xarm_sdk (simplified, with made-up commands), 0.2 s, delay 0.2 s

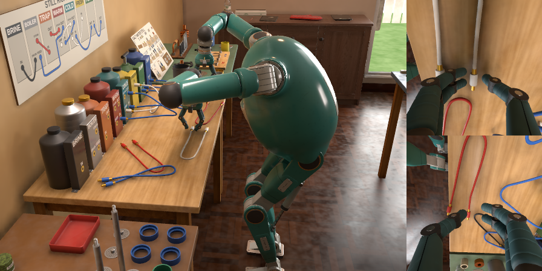R 348 -215 148, 5 -3 -100, 98 18 4, 25, tips 0 -22 146, 12 21 147, -12 21 147. L 372 30 27, 5 -5 -100, 100 0 5, 27, tips 0 23 146, 12 -22 147, -12 -21 147. Base. Camera 87 1662 821, 13 -88 -45, -99 -13 -2
right.set_servo_cartesian([347.9, -215.1, 147.7, 177.6, 2.4, 100.0])
right.set_gripper_position(172)
right.move_thumb(0.0, -21.7, 145.9)
right.move_index(11.5, 20.7, 147.0)
right.move_middle(-11.5, 21.0, 147.1)
left.set_servo_cartesian([372.0, 30.2, 27.2, 176.9, 2.6, 89.9])
left.set_gripper_position(182)
left.move_thumb(0.0, 22.8, 145.7)
left.move_index(11.5, -21.5, 146.6)
left.move_middle(-11.5, -21.0, 146.9)
base.move(0.0, 0.0, 0.0)

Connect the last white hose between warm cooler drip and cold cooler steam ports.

right.set_servo_cartesian([347.9, -215.1, 147.8, 177.6, 2.4, 100.0])
right.move_thumb(0.0, -21.7, 145.8)
right.move_index(11.5, 20.8, 146.9)
right.move_middle(-11.5, 21.2, 147.0)
left.set_servo_cartesian([371.8, 30.3, 17.1, 176.8, 2.7, 89.9])
left.set_gripper_position(181)
left.move_thumb(0.0, 22.7, 145.8)
left.move_index(11.5, -21.2, 146.5)
left.move_middle(-11.5, -20.9, 146.9)
base.move(0.1, -0.2, 0.0)
